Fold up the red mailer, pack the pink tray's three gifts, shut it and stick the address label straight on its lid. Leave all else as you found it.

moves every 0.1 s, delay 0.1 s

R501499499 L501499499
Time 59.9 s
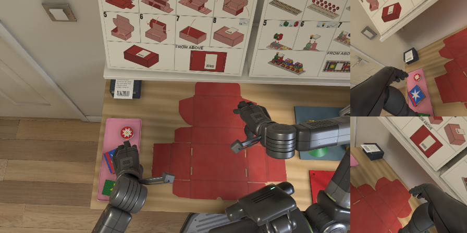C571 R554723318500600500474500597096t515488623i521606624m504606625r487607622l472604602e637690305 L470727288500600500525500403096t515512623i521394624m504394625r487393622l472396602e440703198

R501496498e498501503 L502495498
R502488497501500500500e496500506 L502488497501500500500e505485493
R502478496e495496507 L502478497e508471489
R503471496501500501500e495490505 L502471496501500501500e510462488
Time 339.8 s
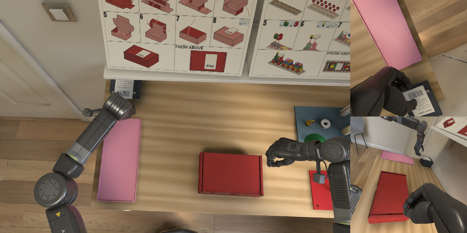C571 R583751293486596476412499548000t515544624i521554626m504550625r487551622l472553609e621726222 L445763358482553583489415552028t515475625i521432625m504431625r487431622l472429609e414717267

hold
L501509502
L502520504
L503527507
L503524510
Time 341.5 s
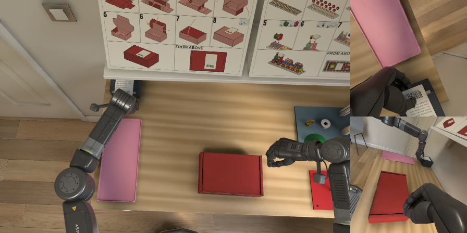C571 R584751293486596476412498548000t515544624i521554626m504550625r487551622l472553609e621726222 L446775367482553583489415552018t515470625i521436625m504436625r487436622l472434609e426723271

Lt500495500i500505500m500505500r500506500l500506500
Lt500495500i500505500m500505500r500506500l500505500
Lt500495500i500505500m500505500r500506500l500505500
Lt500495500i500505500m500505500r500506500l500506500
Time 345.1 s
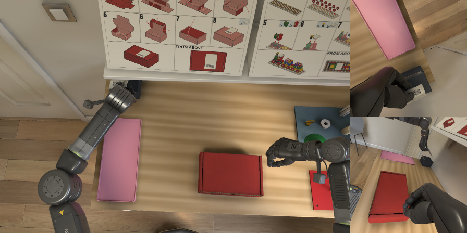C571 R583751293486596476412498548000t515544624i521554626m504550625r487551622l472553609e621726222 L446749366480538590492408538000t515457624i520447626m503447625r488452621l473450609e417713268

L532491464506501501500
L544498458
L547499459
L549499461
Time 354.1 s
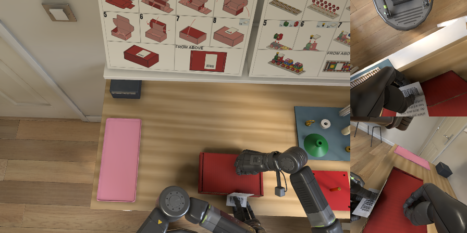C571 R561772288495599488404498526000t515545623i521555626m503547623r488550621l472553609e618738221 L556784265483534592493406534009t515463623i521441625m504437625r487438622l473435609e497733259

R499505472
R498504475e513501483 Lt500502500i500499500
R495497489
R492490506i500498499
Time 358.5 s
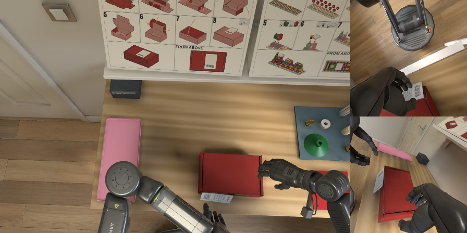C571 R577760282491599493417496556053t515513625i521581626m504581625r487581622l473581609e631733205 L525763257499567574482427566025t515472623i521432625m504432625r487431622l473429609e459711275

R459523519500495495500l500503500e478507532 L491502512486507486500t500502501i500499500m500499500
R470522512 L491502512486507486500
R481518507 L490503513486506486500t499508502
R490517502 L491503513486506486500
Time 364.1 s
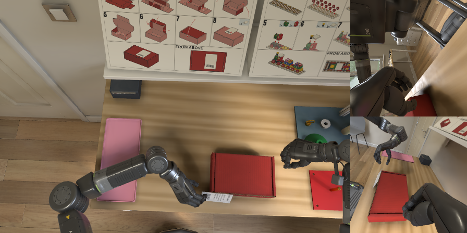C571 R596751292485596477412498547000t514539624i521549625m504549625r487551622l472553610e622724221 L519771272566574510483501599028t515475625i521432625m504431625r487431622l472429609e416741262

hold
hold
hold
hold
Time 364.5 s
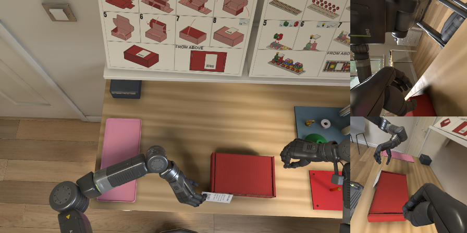C571 R596751293485596477412498547000t514539624i521548625m504549625r487551622l472553610e622724221 L518771272567574510484502599028t515475625i521432625m504431625r487431622l472429609e416741262

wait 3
L507507497
L513514495
L517518493
L515515494
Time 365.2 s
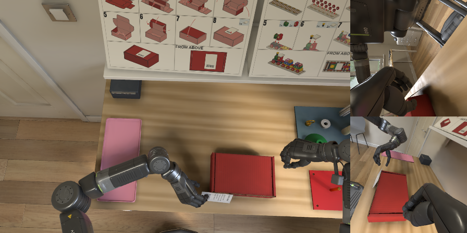C571 R595751293485596477412498547000t514539624i521548625m504549625r487551622l472553610e622724221 L521774272567574510484502599028t515475625i521432625m504431625r487431622l472429609e418743263

L513513494
L511510494
L506506496
hold
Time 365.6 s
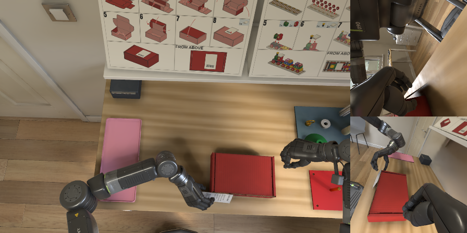C571 R596751293485596477412498547000t514539624i521548625m504549625r487551622l472553610e622724221 L526780270566574510484502599028t515475625i521432625m504431625r487431622l472429609e422746263

hold
Lt500496499i500501500m500502500r500504500l500503500
Lt500494499i500504500m500504500r500506500l500505500
Lt500495500m500504500r500506500l500505500
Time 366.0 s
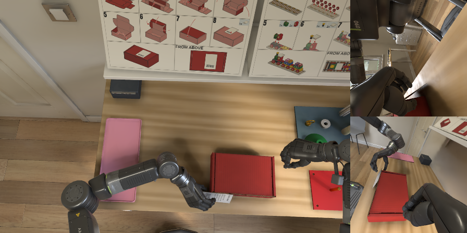C571 R596751293485596477412498547000t514539624i521548625m504549625r487551622l472553610e622724221 L527781269567574510484502599026t515473624i521432625m504432625r487433622l472431609e423747263

Ri501502500 Li500504500m500504500r500506500l500505500
Lt500498500i500504500m500504500r500506500l500506500
Lt500496500i500504500m500504500r500506500l500506500
Ri500502500 Lt500496500i500504500m500504500r500506499l500506500
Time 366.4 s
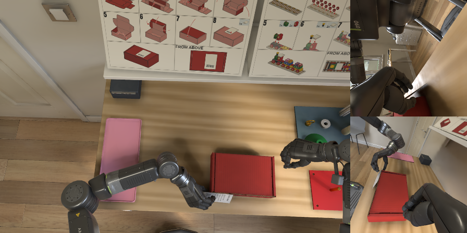C571 R596751293485596477412498547000t514539624i522548625m504549625r487551622l472553610e622724221 L527781269567574510484502599016t515469624i521437625m504437625r487441622l472438609e422747263

Lt500496500i500504500m500504500r500506499l500506500
Lt500496500i500504500m500504500r500506500l500506500
Lt500496500i500504500m500505500l500505500
Lt500496500i500504500m500505500
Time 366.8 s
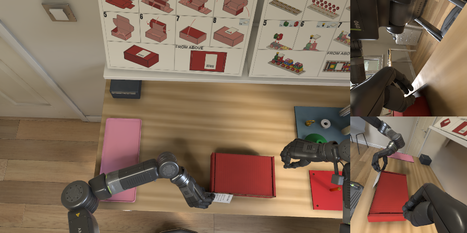C571 R596751293485596477412498547000t514539624i521548625m504549625r487551622l472553610e622724221 L527781269567574510484502599005t515463624i521443625m504443625r487448622l472446609e422746263

Lt500496500i500504500m500505500
Lt500495500i500505500m500505500
Lt500497500m500501500
Lt500494498i500503499m500501499r500502500l500502500
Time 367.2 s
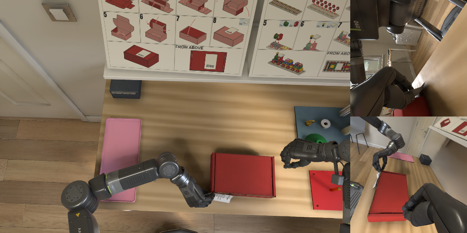C571 R596751293485596477412498547000t514539624i521548625m504549625r487551622l472553610e622724221 L527781269567574510484502599000t515461625i521446626m504448626r487449622l472447609e422746263

Lt501487495i500505497m500502498
Lt502483493i499507496m500504498
Lt502485494m500504498r501503498
Lt502485494i499510496m500506497r501504498l500501500
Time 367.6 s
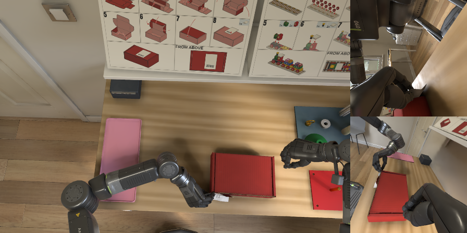C571 R596751293485596477412498547000t514539624i521548625m504549625r487551622l472553610e622724221 L527781269567574510484502599000t515457624i521446625m504447625r487450622l472449609e422746263

Lt502486495
Lm501505498r501502499
Lt501492497i500507498m501503499
Lr500500501
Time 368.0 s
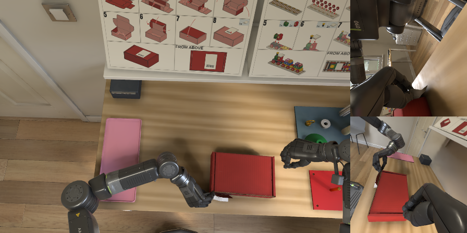C571 R596751293485596477412498547000t514539624i521548625m504549625r487551622l472553610e622724221 L527781269567574510484502599000t515457624i521446625m504448625r488452621l472450609e422746263

Lr500499500
Lr499500500
hold
hold
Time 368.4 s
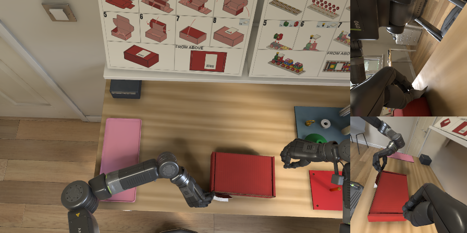C571 R596751293485596477412498547000t514539624i521548625m504549625r487551622l472553610e622724221 L527781269567574510484502599000t515458624i522447625m504448625r487452621l472450609e422746263

hold
L500498499
L499494497
L499489495
L499483494e497491503
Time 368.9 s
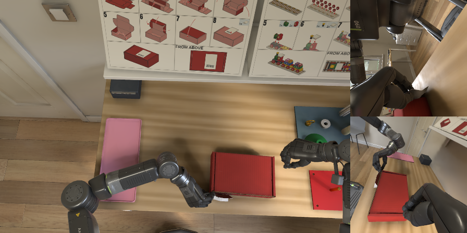C571 R596751293485596477412498547000t514539624i521548625m504549625r487551622l472553610e622724221 L527779269567574510484502599000t515458624i522447625m504448625r487452621l472450609e422746263

L499480494e498489504
L499475495e498488504
L499472496e499489504
L499470496e500488505
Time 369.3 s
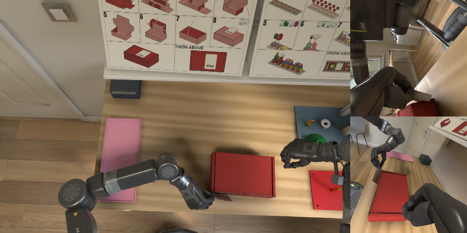C571 R596751293485596477412498547000t514539624i521548625m504549625r487551622l472553610e622724221 L527773267567574510484502599000t515458624i522447625m504448625r487452621l472450609e421743264

L499470496e500487505
L499470497
L499472498
L499481498
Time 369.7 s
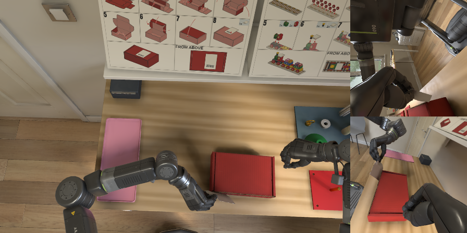C571 R596751293485596477412498547000t514539624i521548625m504549625r487551622l472553610e622724221 L527762266567574510483502599000t515458624i522447625m504448625r487452621l472450609e421738266

L499491498
hold
hold
hold
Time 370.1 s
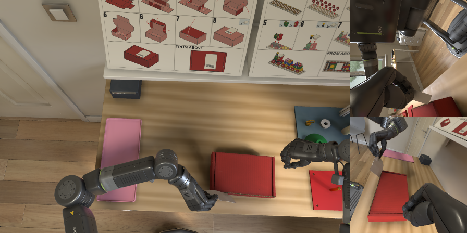C571 R596751293485596477412498547000t514539624i521548625m504549625r487551622l472553610e622724221 L527757266567574510484502599000t515457624i522447625m504448625r487452621l472450609e422736267

hold
hold
hold
hold
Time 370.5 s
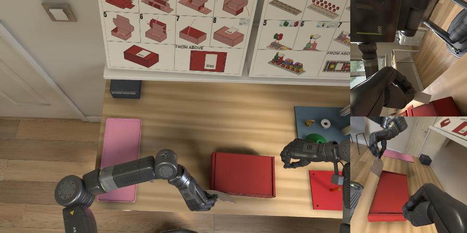C571 R596751293485596477412498547000t514539624i521548625m504549625r487551622l472553610e622724221 L527757266567574510484502599000t515457624i522447625m504448625r487452621l472450609e422736267

Rt500503498
hold
hold
L503495501496494497500
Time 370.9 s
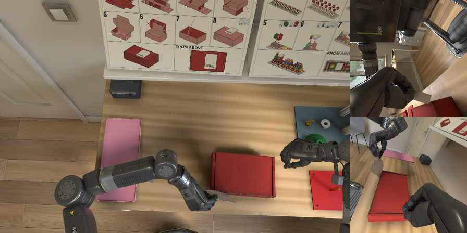C571 R596751293485596477412498547000t514539623i521548625m504549625r487551622l472553610e622724221 L527757266567574510484502599000t515457624i522447625m504448625r487452621l472450609e421736267

Rt501504499 L507490502492488494500
L509488503489485492500
L509488502489485492500
L509488502489485492500t502492497i499507497r501501500e492506494
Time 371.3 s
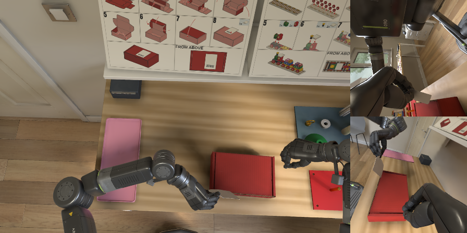C571 R596751293485596477412498547000t514539623i521548625m504549625r487551622l472553610e622724221 L529754267570571512472511595000t515457624i522447625m504448625r487452621l472450609e420738265

L509488502489485492500e491505494
L509489503489485492500
L509490502489485492500
L510490502489485492500
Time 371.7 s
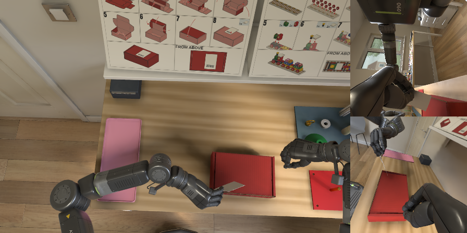C571 R596751293485596477412498547000t514539623i521548625m504549625r487551622l472553610e622724221 L534750268574565516454531583000t515457623i522448625m504448625r488453621l472450609e416741262

L510490503489484492500
L511491503489484492500
L510492503490484492500
L511494502490485492500e496496500
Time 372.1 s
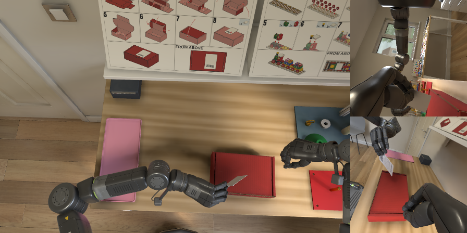C571 R596751293485596477412498547000t514539623i521548625m504549625r487551622l472553610e622724221 L537746270576561522444546569000t515457623i521448625m504448625r488453621l472450609e415742261

L510495502491485492500
L509497502492488494500
L506498501495491495500
L508497497496494496500e502474509
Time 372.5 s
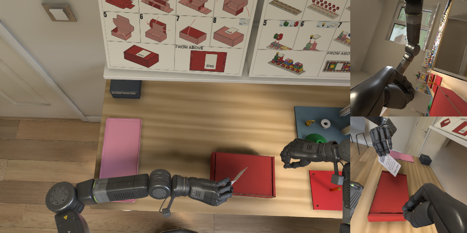C571 R596751293485596477412498547000t514539623i521548625m504549625r487551622l472553610e622724221 L541745271577557530437559551000t515457623i521448625m504448625r488453621l472450609e413739262

L508497495496495496500e506450515
L505498499496494496500t503491497m500504498e509432516
L504500504494490495500t503492497e513440513
L506500505492486493500t503491497i499508497e519459511
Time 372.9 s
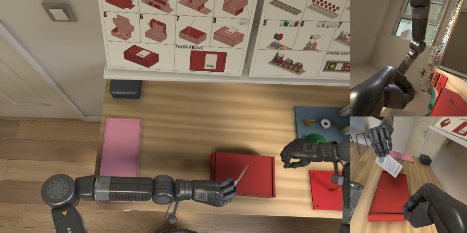C571 R596751293485596477412498547000t514539623i521548625m504549625r487551622l472553610e622724221 L544744271577554533437566541000t515457623i522448625m504448625r488453621l472450609e416716268

L509501504490484493500t503489496e522480510
L510501504490483493500t503487495i499509496m500505497r500501500
L510499503490484492500
L510500502490484492500t503489496m500505498
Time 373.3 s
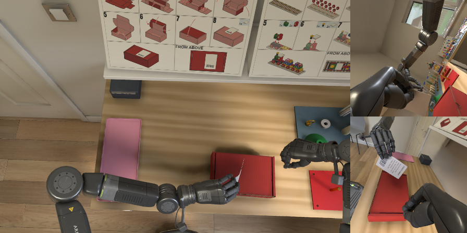C571 R596751293485596477412498547000t514539623i521548625m504549625r487551622l472553610e622724221 L548744273575551542438576518000t515457623i522448625m504449624r488454621l472450609e425712271

L510500502489485492500t503493498i499507498m501503499
L511500502489485492500r500499500
L510500502490485492500i498507497
L510500502490484492500
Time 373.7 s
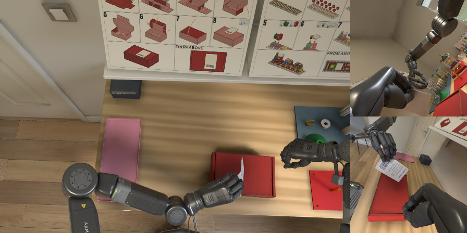C571 R596751293485596477412498547000t514539623i521548625m504549625r487551622l472553610e622724221 L552745275571551549445583494000t516458624i522448625m504449625r488454621l472450609e434717274

L510500502489484492500
L510501502489485492500
L510501502489485492500i500507497
L510501502490485492500
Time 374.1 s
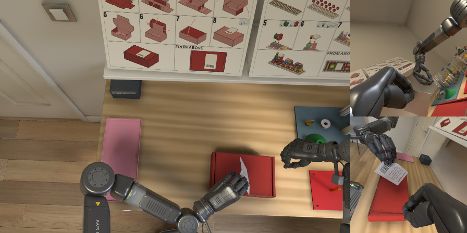C571 R596751293485596477412498547000t514539623i521548625m504549625r487551622l472553610e622724221 L556745276566551555455586474000t515458624i520447625m505449625r488453621l472450609e442723275

L510502502490485492500e532520498
L509502502490485492500
L509502502489485491500e530528492
R499498499 L509503502490485492500e526534489
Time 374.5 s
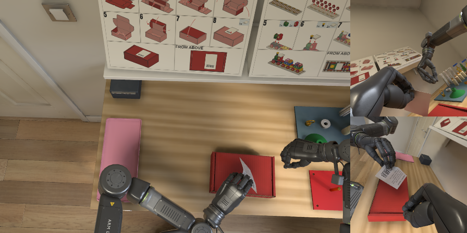C571 R596751293485596477412498547000t514539623i521548625m504549625r487551622l472553610e622724221 L560747278560553560471584455000t516458624i521447625m505449625r488453621l472450609e454731274

L505502502493490495500e517526490
hold
hold
L499499499
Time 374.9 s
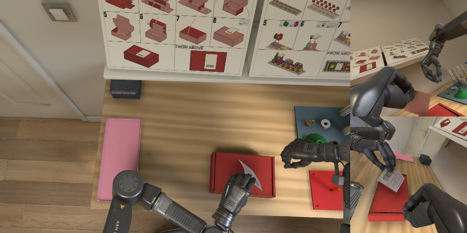C571 R596751292485596477412498547000t514539623i521548625m504549625r487551622l472553610e622724221 L562748279555555563484581443000t516458624i521447625m505449625r488453621l472450609e461740271

hold
L502499502500499500500e503504499
L507499507500498500500e506511496
L511499512500497500500e509518492
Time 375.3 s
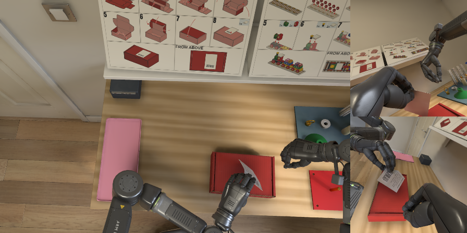C571 R596751293485596477412498547000t514539623i521548625m504549625r487551622l472553610e622724221 L562748279555555563484581443000t516458624i521447625m505449625r488453621l472450609e461740270

L512499514500496499500e510520490
L512500515500495499500e511520489
L512500515501495500500e513519489
L512502515501495500500e514515490
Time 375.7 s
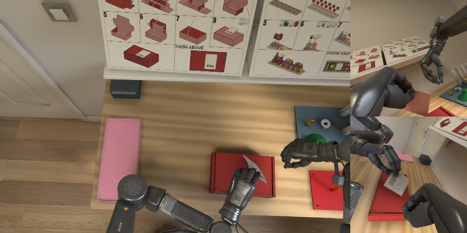C571 R596751292485596477412498547000t514539623i521549625m504549625r487551622l472553610e622724221 L568748285552555566488581442000t516458624i521447625m505449625r488453621l472450609e466749266

L511504514500496500500e514509493
L506506509500496499500
L499509501
L493511494
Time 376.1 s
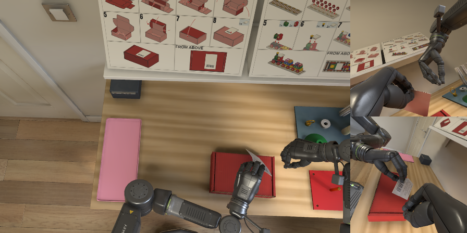C571 R596751293485596477412498547000t514539623i521549625m504549625r487551622l472553610e622724221 L571750290548555569491581442000t516458624i521447625m505449625r488453621l472450609e470752264

L491511491
L490512491
Ri500501500 L491512491
L491512491
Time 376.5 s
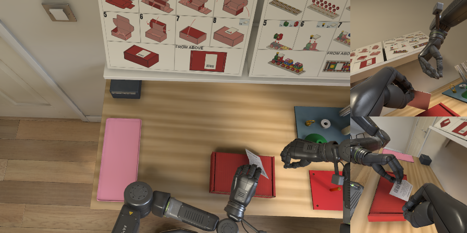C571 R596751292485596477412498547000t514539623i521549625m504549625r487551622l472553610e622724221 L568755287548554569492581442000t516458624i521447625m505449625r488453621l472450609e467756262

L493511491
L493511492
L494511492t501492497
L494511492e496503498
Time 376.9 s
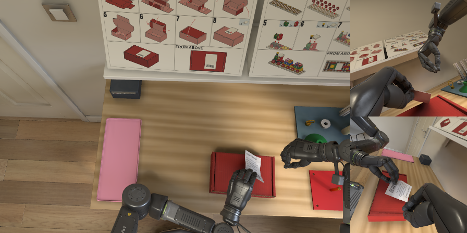C571 R596751292485596477412498547000t514539624i521548625m504549625r487551622l472553610e622724221 L566760284548554569492581442000t516458624i521447625m505449625r488453621l472450609e465759261

L494511492
L495510493
L495510493
R493509501500501500500 L496510494
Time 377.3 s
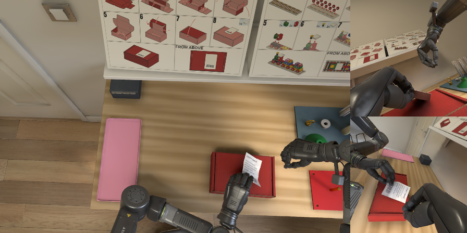C571 R596751292485596477412498547000t514539624i521548625m504549625r487551622l472553610e622724221 L564764282548554569492581442000t515458624i521447625m505449625r488453621l472450609e464760260

R483527505500502500500 L496510494
R480534507500503500500i501502500 L496507496
R486521504 L497504498
R494505501500501500500
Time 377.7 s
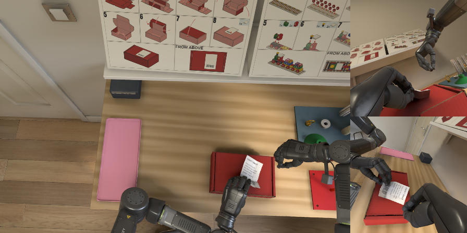C571 R591761295485596477413498549000t514539624i522548625m504549625r487551622l472553610e620729221 L563768280548554569492581442000t515458624i521447625m505449625r488453621l472450609e463762259

Ri500502500
hold
hold
hold
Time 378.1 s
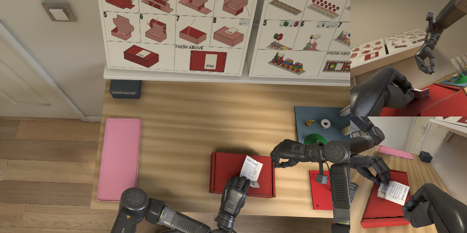C571 R590761295485596477413498550000t514539624i522548625m504549625r487551622l472553609e620729221 L563769280548554569492581442000t515458624i521447625m505449625r488453621l472450609e463762259

hold
hold
hold
L500497500500497500500
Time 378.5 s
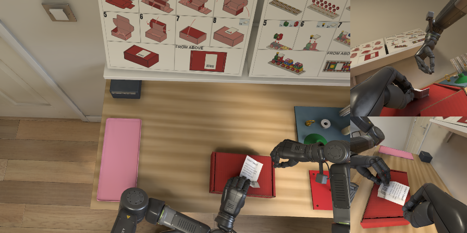C571 R590761295485596477413498550000t514539624i521548625m504549625r487551622l472553609e620729221 L563769280548554569492581442000t515458624i521447625m505449625r488453621l472450609e463762259

L501495499500493500500
L501494498500490500500
L501495498500490500500e518509489
L501497499500490500500e517511487
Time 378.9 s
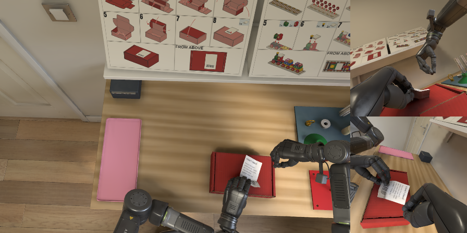C571 R590761295485596477413498550000t514539624i521548625m504549625r487551622l472553610e620729221 L563768280542555572496581441000t515458624i521447625m505449625r488453621l472450609e467763257

L500499499500490500500
L500499499501490500500e516511485
L500500498500490500500
L501501498500490500500e516511482
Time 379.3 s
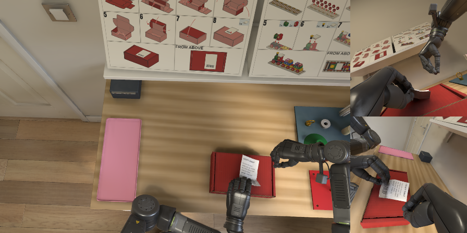C571 R590761295485596477413498550000t514539624i521548625m504549625r487551622l472553610e620730221 L564767280531554578504581442000t515458624i521447625m505449625r488453621l472450609e475769250

L500501498500491500500
L500501498500494500500
hold
hold
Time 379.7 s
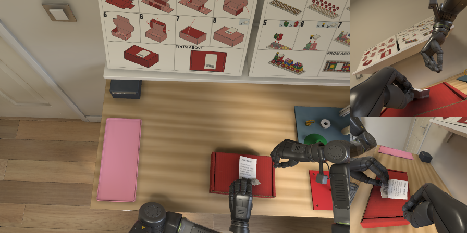C571 R590761295485596477413498550000t514539624i521548625m504549625r487551622l472553609e620729221 L564768279523555580510581442000t515458624i521447625m505449625r488453621l472450609e479770247

hold
R489500499503493499500t501503499 L500499500
R480503499505486498500 L501499500
R474505499506481497500 L501499501
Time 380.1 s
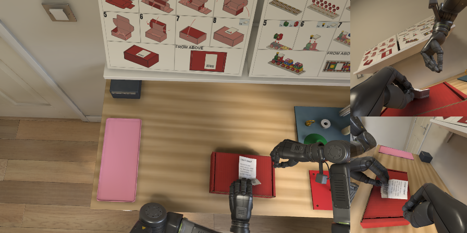C571 R588761295486597478411497545000t514539624i521548625m504549625r487551622l472553609e619730223 L564768279523555581510581442000t515458624i521447625m505449625r488453621l472450609e479770246

R475507499506481497500 L501499501
R476510498506483498500 L502499500500501500500
R478513498505486499500 L502499500
R485514498503492499500
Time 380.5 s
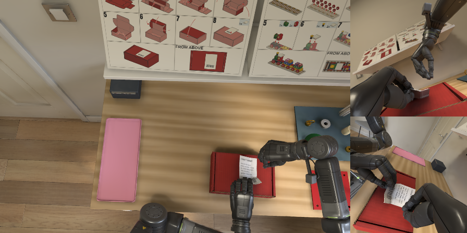C571 R580764295494598483403498524000t514539624i521548625m504549625r487551622l472553609e616731226 L565768280523555580510581442000t515458624i521447625m505449625r488453621l472450609e480770246

R490514499
R495513500e499503500 L499499499
R497513500
hold
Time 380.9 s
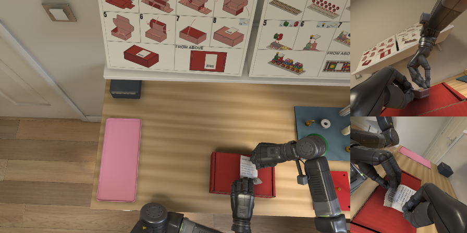C571 R576770295496599485402498517000t514539624i521548625m504549625r487551622l472553609e614734226 L565768280524555580510581442000t515458624i521447625m505449625r488453621l472450609e480770246

R499503499 Lt501494498i500505498m500502499
Rm500501500 Lt500498499i500502499m500501499
Rr500501500 L499498500t500501500i500499500m500499500l500499500
Lt500501500i500498500m500498500r500498500l500498500
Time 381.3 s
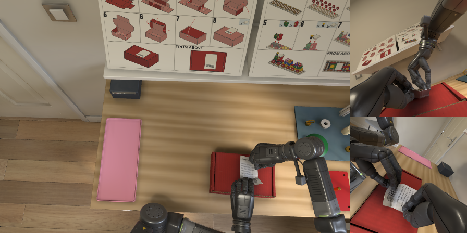C571 R576772295495599485402498517000t514539624i521548625m504548624r488550621l472553609e614734226 L565768280524555580510581442000t515458624i521447625m505449625r488453621l472450609e480770246

Lt500502500i500498500m500498500r500497500l500497500
Lt500503500i500497500m500497500r500496500l500497500
Lt500507500i500494500m500493500r500492500l500495500
Lt500514500i500489500m500487500r500487500l499485500
